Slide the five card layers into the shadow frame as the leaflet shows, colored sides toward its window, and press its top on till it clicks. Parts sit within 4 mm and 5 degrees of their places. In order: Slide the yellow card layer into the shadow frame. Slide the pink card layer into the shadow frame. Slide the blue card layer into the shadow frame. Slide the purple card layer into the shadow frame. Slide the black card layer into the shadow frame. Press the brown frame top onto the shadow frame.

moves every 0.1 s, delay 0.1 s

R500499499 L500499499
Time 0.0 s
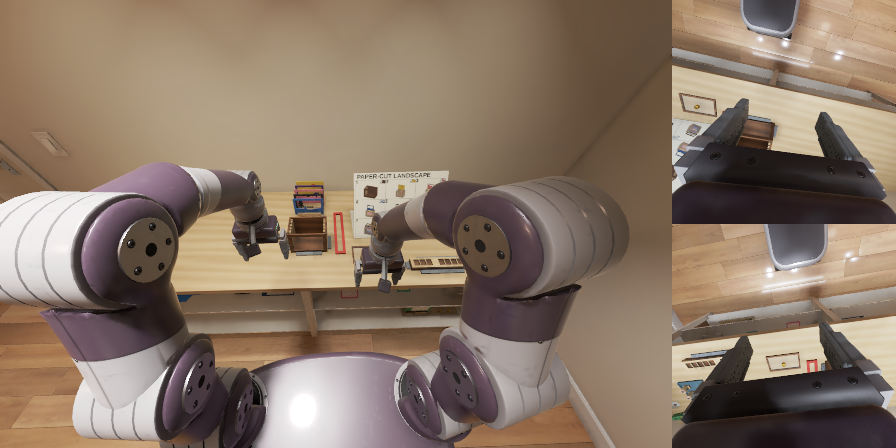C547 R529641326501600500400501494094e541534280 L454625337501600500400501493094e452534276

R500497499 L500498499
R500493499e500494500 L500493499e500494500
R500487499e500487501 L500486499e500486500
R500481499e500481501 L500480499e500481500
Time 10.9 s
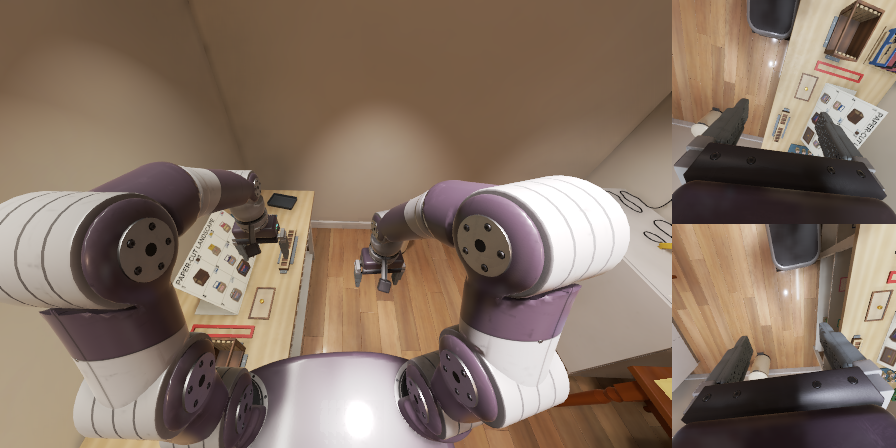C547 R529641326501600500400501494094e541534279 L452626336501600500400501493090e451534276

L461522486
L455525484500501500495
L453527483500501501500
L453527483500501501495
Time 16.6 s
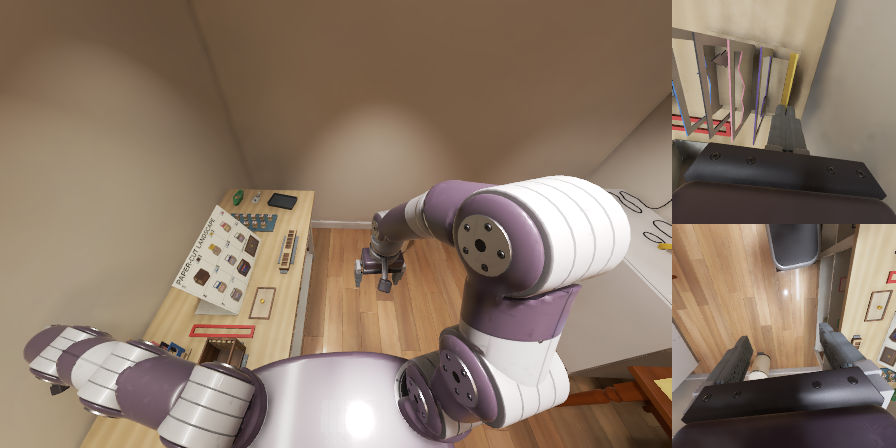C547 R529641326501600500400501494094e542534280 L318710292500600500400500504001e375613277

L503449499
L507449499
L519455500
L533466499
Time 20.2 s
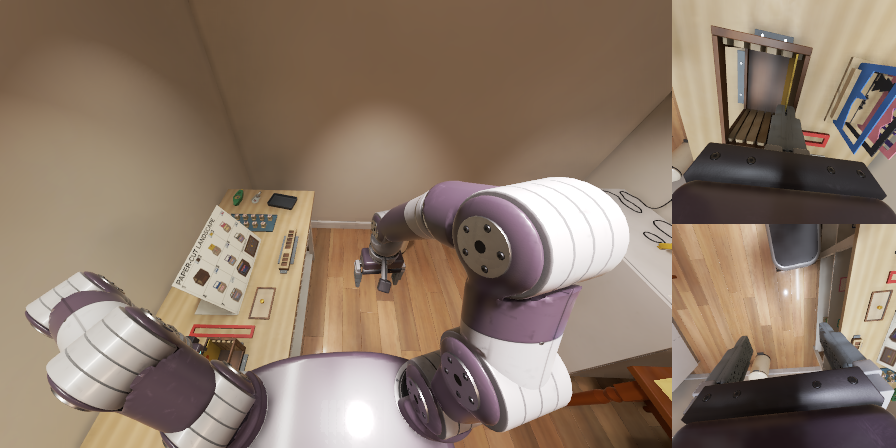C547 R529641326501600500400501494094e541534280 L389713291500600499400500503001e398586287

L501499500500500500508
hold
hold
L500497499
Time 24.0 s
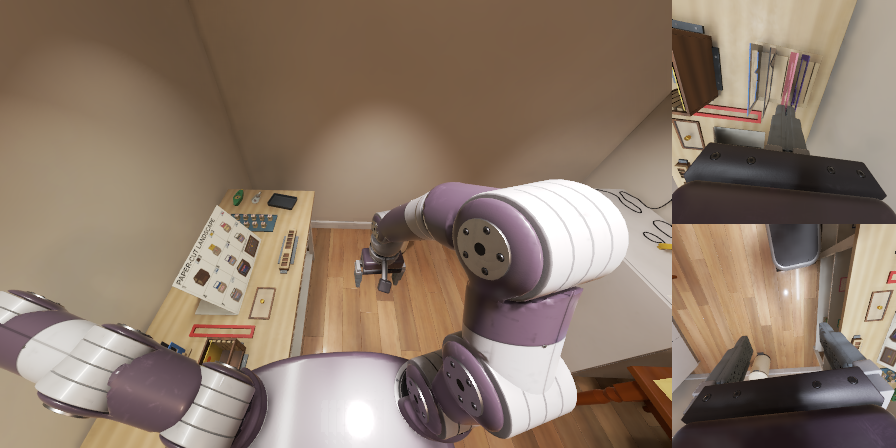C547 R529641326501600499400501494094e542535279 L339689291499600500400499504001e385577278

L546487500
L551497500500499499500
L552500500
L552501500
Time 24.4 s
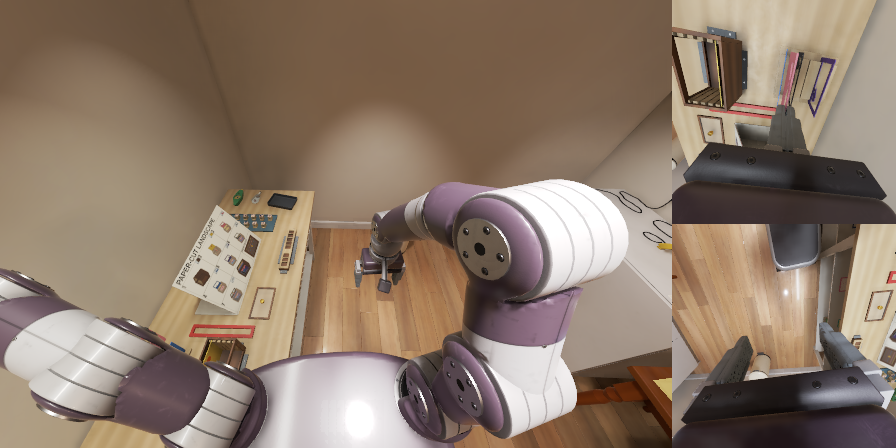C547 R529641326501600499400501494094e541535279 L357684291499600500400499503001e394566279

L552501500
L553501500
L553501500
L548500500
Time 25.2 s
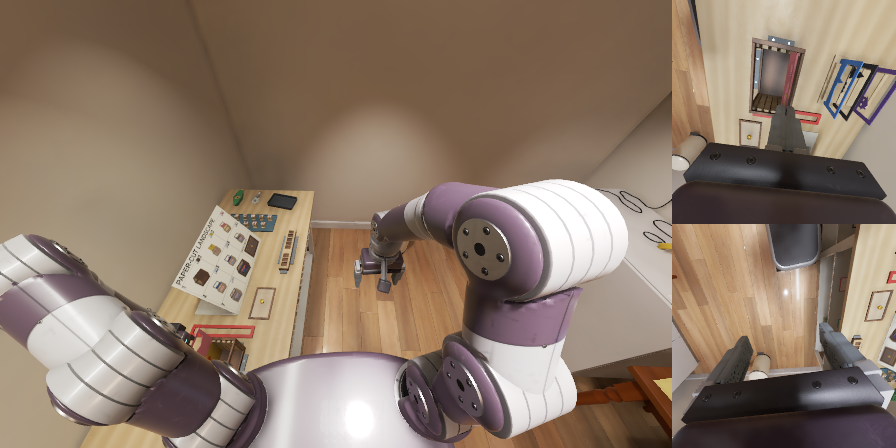C547 R529641326501600500400501494094e541535279 L393685291499600500400499502001e406559284

hold
hold
L501507500
Re500501500 L501514500e487513508
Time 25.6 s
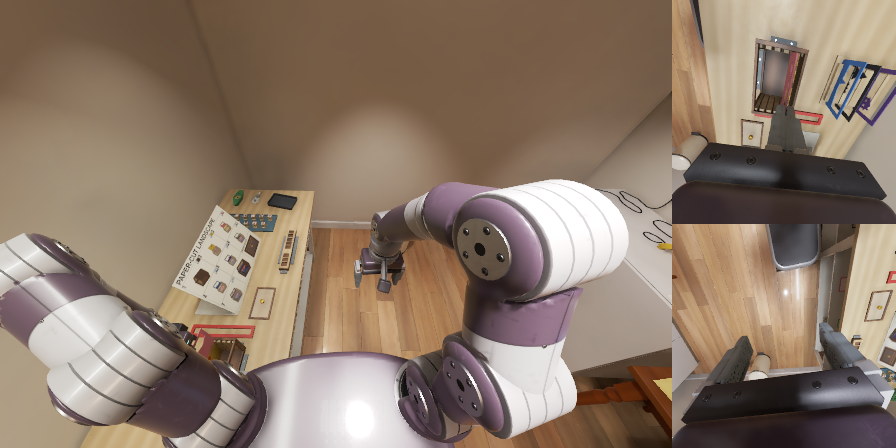C547 R529641326501600500400501494094e541535279 L393685291500600500400500502001e406560285

L501518500e484516509
L501522499e485519508
L500530500e484529510
Re499499501 L500539500
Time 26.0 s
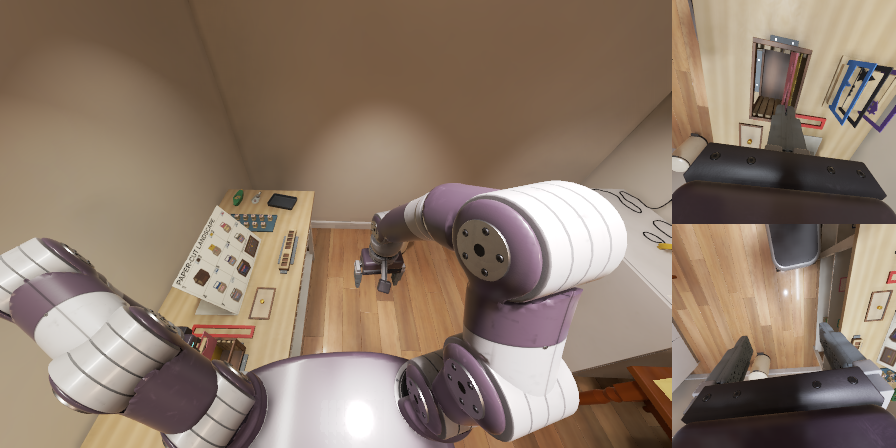C547 R529642326501600499400501494094e542535279 L393695291500600500400500502001e399569289

L500542500
L501541500
L501533500
L501523500
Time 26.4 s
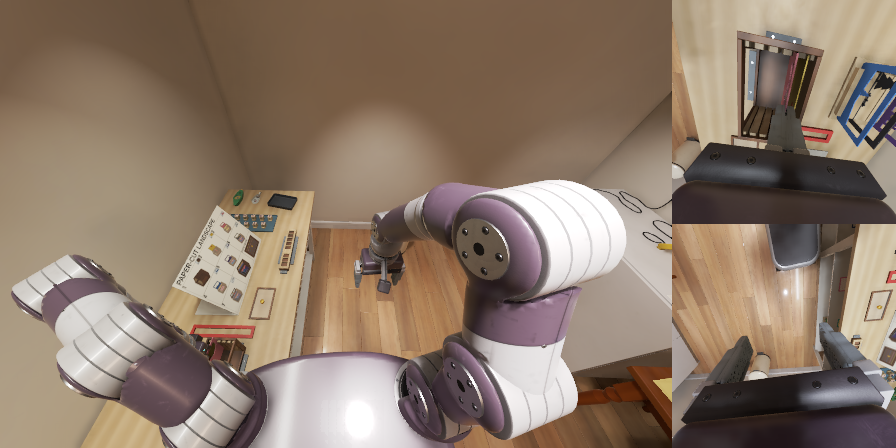C547 R529642326501600500400501494094e542535279 L393713291501600499400501502001e392587293

L501511500
L501503500
hold
hold
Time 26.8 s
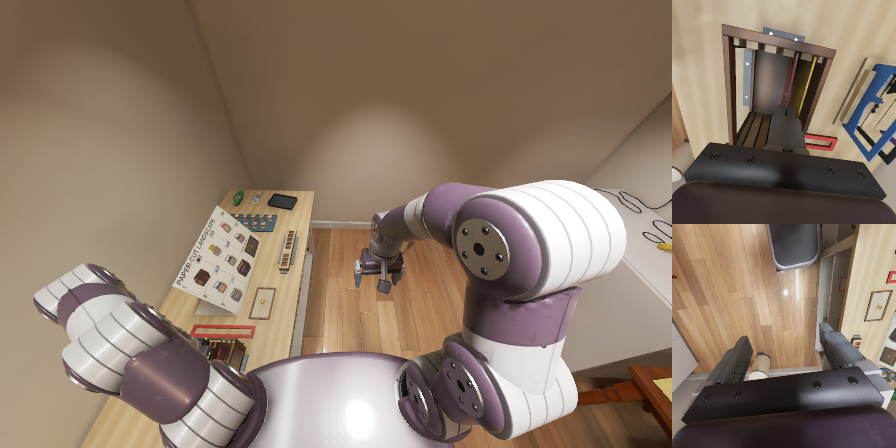C547 R529642326501600500400501494094e541535280 L393718291500600500400500502001e391590293

L501499500500500500510
L501499500500500500508
L501499500
hold
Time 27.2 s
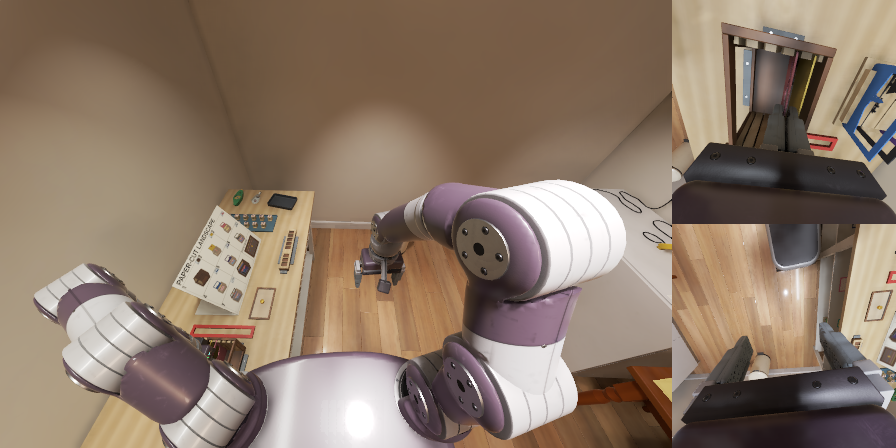C547 R529642326501600500400501494094e541535279 L393718291500600499400500502008e391590293

L501491499
L501478499
L491472499500500500504
L473474498
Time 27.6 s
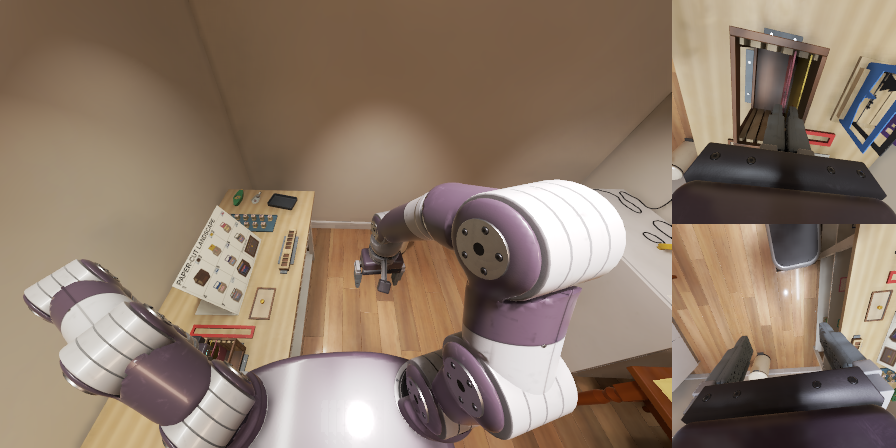C547 R529642326501600499400501494094e541535279 L392711291500600500400500502009e393583291

Re500501500 L460483498500501500507e487486484
L455494498e485499486
Re500499501 L454501497500501500505e493504493
Re499498502 L450502497e486512486
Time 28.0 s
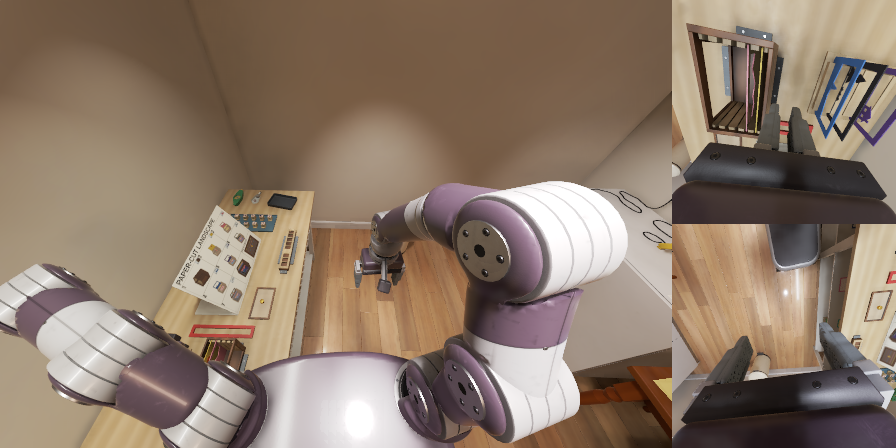C547 R529641326501600499400501494094e542535279 L373707291500600500400500504021e388581285

L449503497500500501503
L457511497500500501500
L469518498
L484522499
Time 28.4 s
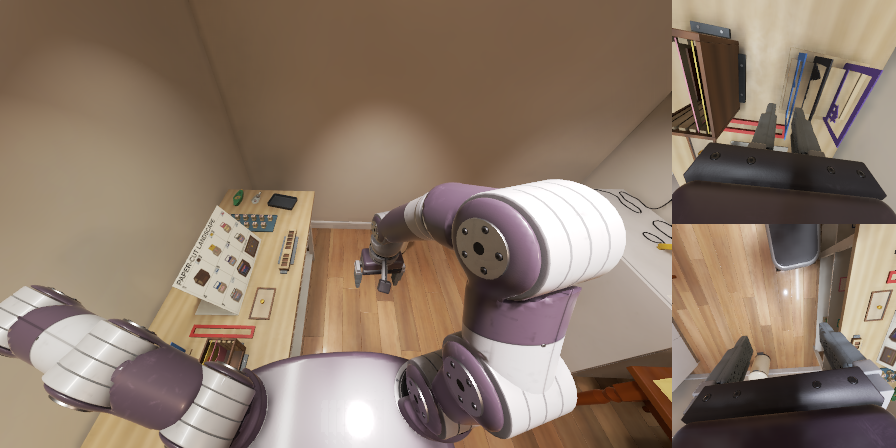C547 R529642326501600500400501494094e542535280 L355712290501600500400501504024e381590281

L495520500
L501511500
L502503500
hold
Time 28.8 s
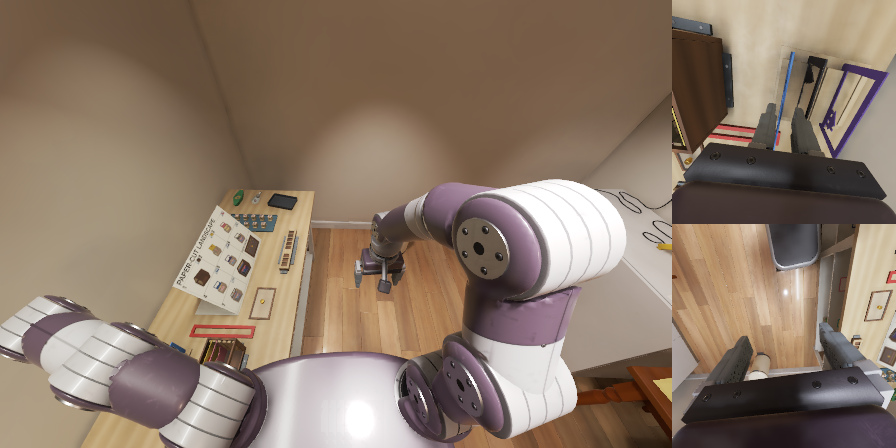C547 R529642326501600500400501494094e542535279 L353718290500600500400500504024e380596281

hold
L501499499500500500476
hold
hold
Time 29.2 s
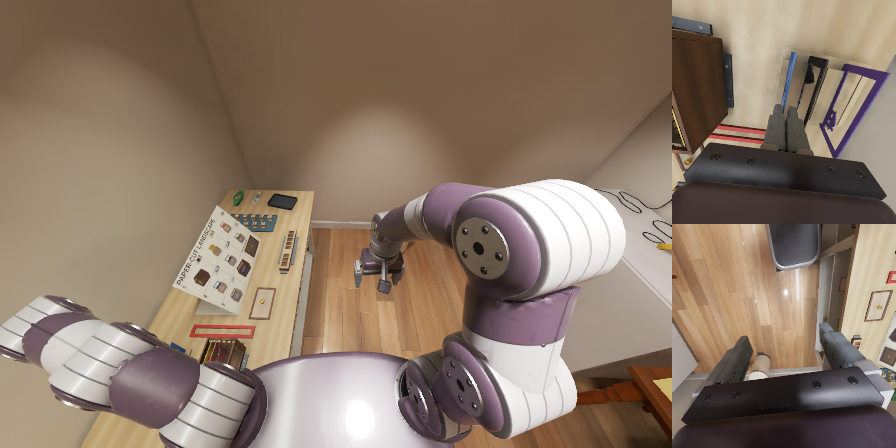C547 R529642326501600500400501494094e542535280 L353718290500600500400500504001e380596281

hold
L501496500
L501485500
L501472499
L501459499
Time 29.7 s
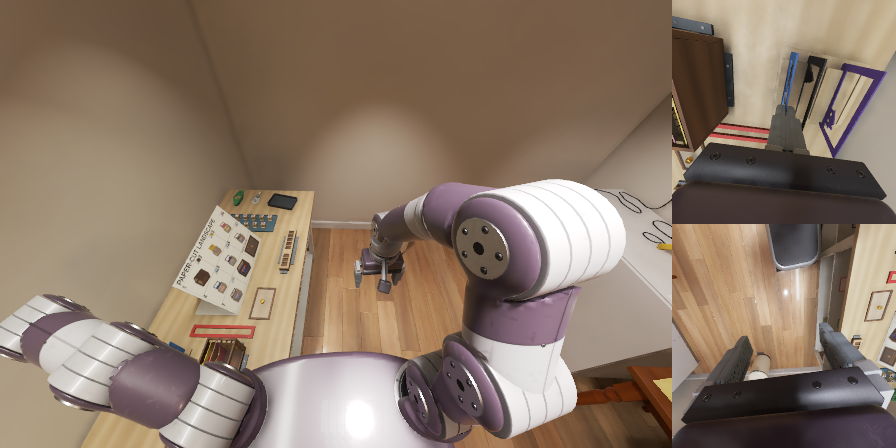C547 R529642326501600500400501494094e542535280 L353714290500600500400500504001e381590281

L503450499
L506446499
L513448499
L529462500
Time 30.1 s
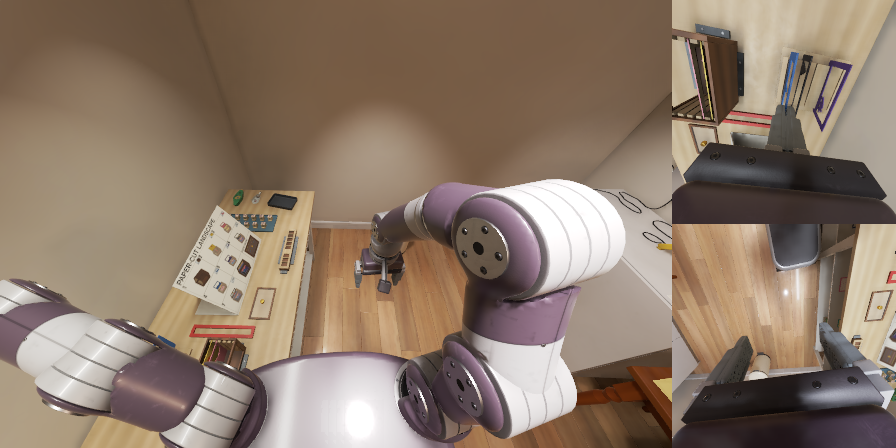C547 R529642326501600499400501494094e542535280 L354693290499600500400499504001e389572279

L545478501
L554491501
L558498501500499499500
L558501501
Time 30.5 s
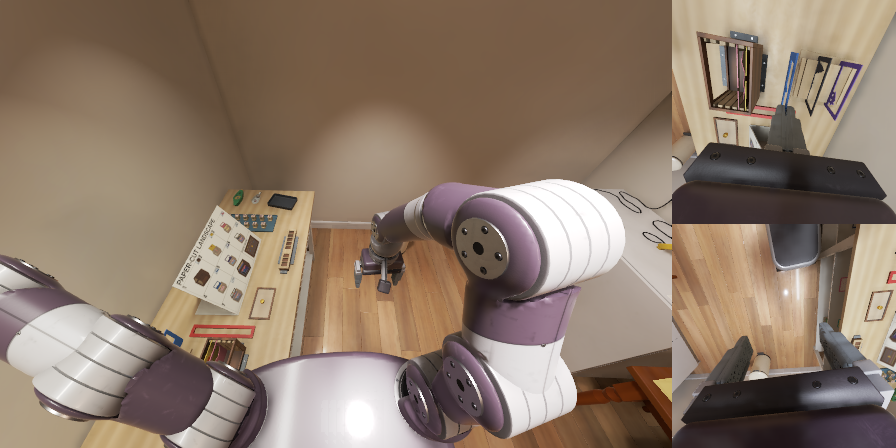C547 R529642326501600500400501494094e541535280 L373685291499600500400499504001e399561281

L556501501
L549501501
L539501500
L522500499
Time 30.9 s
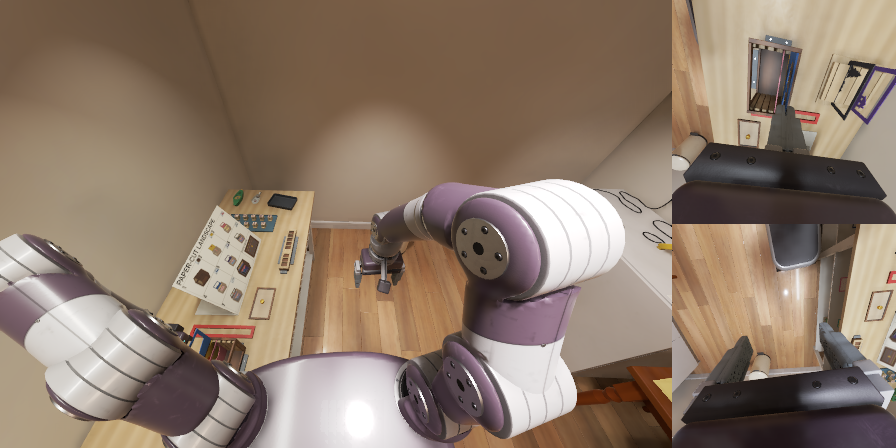C547 R529642326501600500400501494094e541535280 L394685291499600500400499503001e406559285

hold
hold
L500501500
L501507500
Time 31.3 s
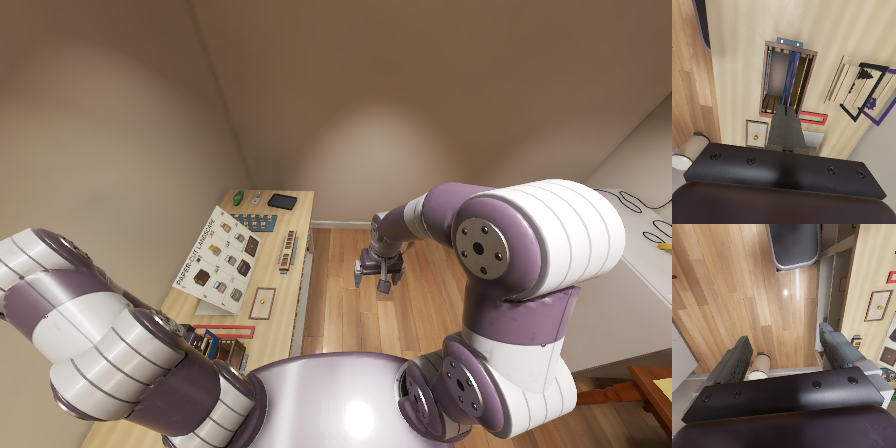C547 R529642326501600500400501494094e541535280 L398685291500600500400500503001e406559286

L501514500
L500518500
L500521499
L500529500
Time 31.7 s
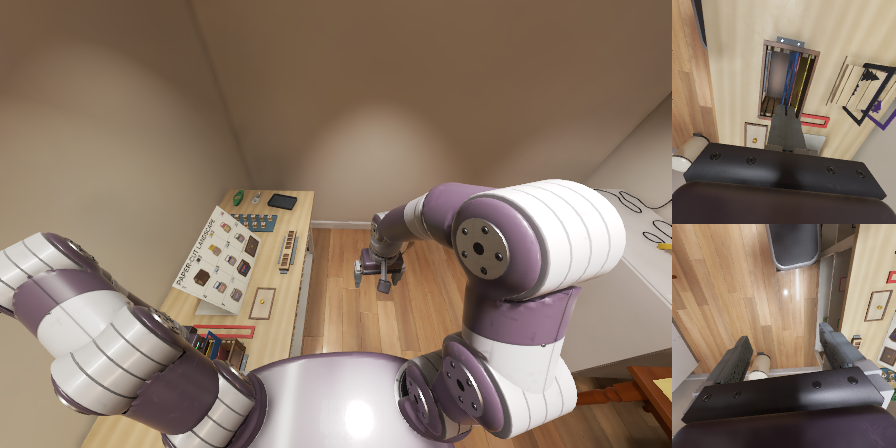C547 R529642326501600500400501494094e541535280 L398692291500600500400500503001e402566289

L501539500
L501543500
L501541500
L500532500
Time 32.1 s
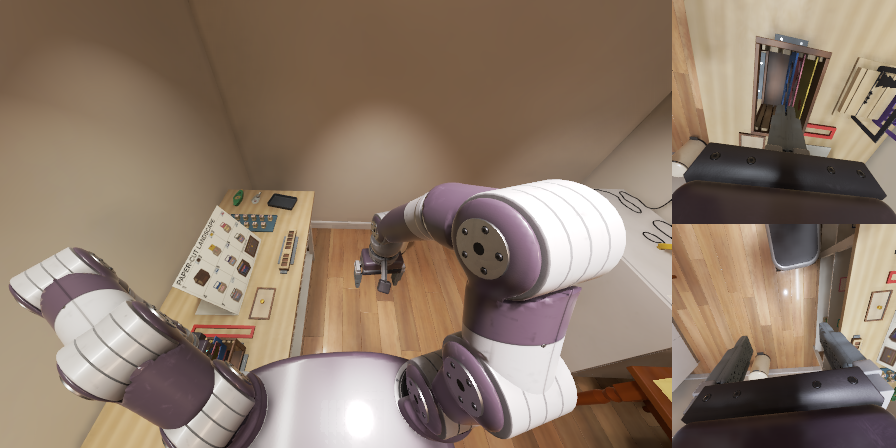C547 R529642326501600500400501494094e541535280 L398709291500600499400501503001e395584294

L501523500
L501511500
hold
hold
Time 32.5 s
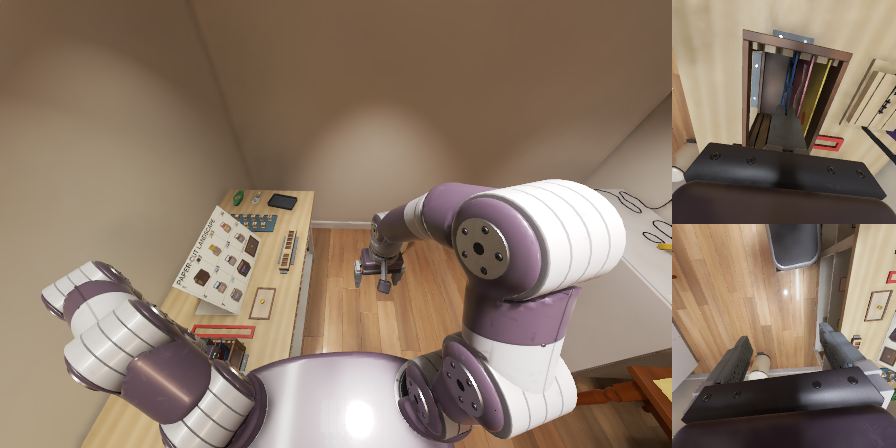C547 R529642326501600500400501494094e541535280 L398718291500600500400500503001e393590295

hold
L500499500500500500510
L500499500500500500508
hold
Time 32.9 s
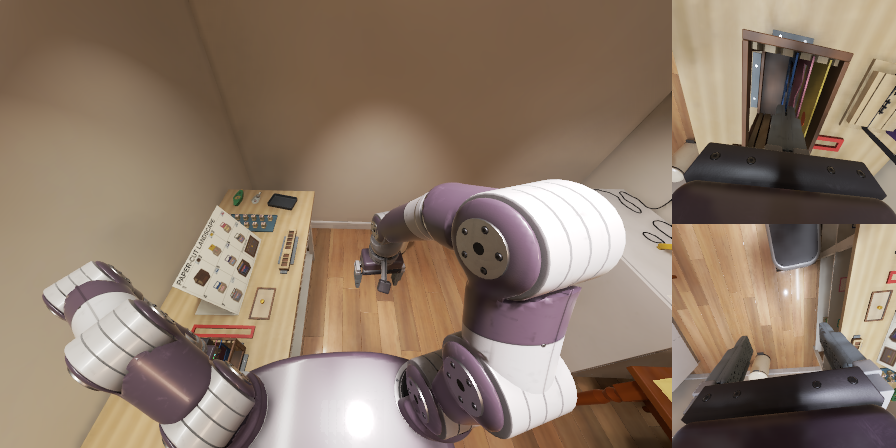C547 R529642326501600500400501494094e541535280 L397718291500600499400500503011e393590295

hold
L501492500
L501479499
L493472499
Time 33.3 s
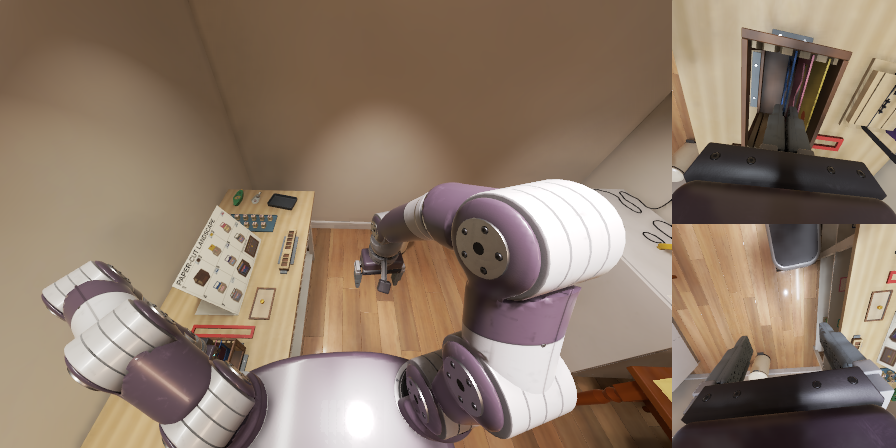C547 R529642326501600500400501494094e542535279 L398715291500600499400500503008e395586294

L477473499500500500505
L463481499
L453492498
L448499499
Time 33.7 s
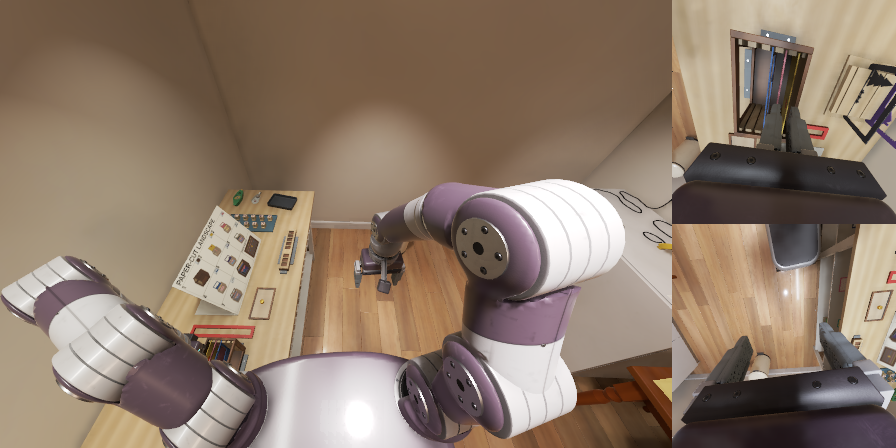C547 R529642326501600500400501494094e541535280 L385706291500600500400500503013e391579287

L447501499
L448501499500500501505
L449500498
L449500498
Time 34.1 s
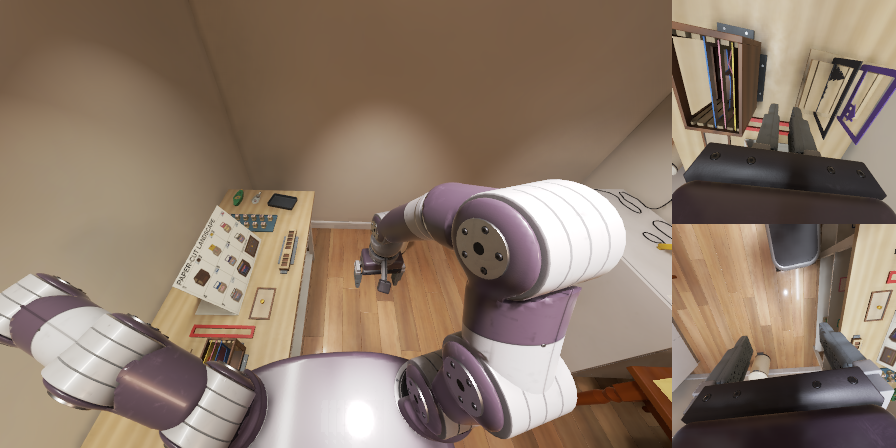C547 R529642326501600500400501494094e542535279 L363707291501600500400501503018e385584282

L449501499500501501500
L448501499500501501505
L448501499
L454506499
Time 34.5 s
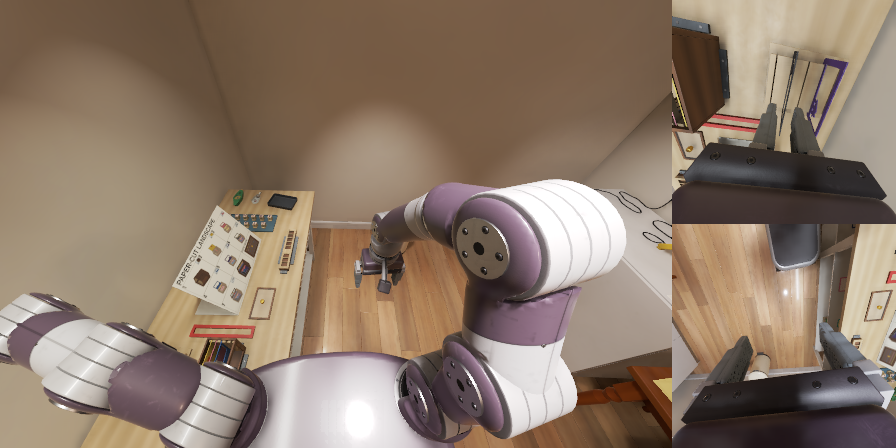C547 R529642326501600500400501494094e542535280 L340708291501600500400501504023e379595279

L465514500
L479520500
L491522500
L499516500
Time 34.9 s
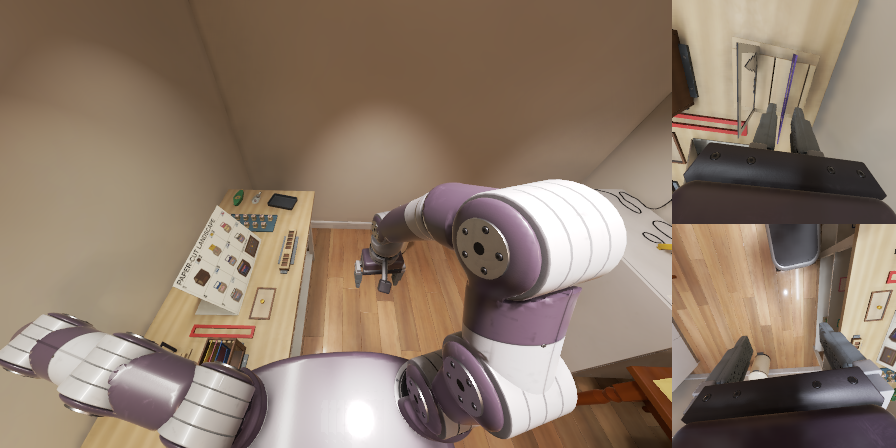C547 R529642326501600500400501494094e542535280 L327714291501600500400501504023e376610278

L501507500
hold
hold
hold
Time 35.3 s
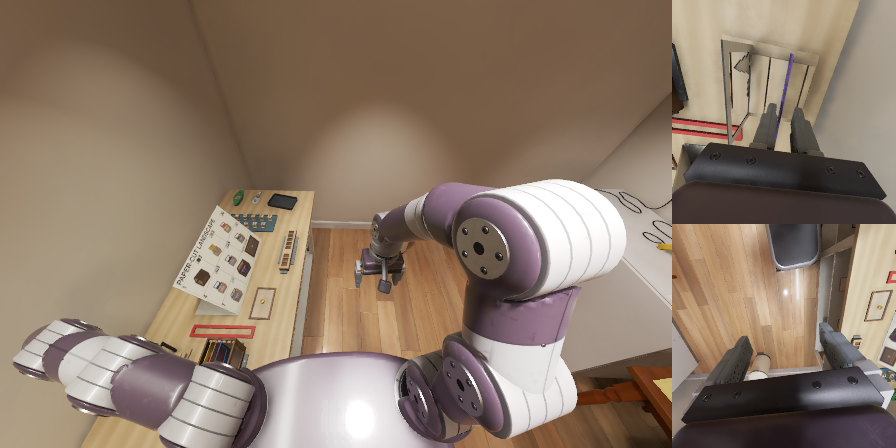C547 R529642326501600500400501494094e542535280 L327717291500600500400500504023e376612278

hold
L502499500500500500477
hold
L501499499
hold
